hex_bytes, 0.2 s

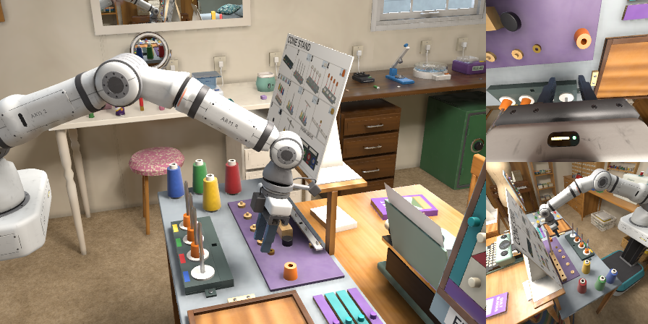R 26 579 909, -25 97 -6, 25 1 -97, 44. Camera 671, -1 39 92, 100 3 0

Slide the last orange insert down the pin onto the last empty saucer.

9A89127FC7F787F801993
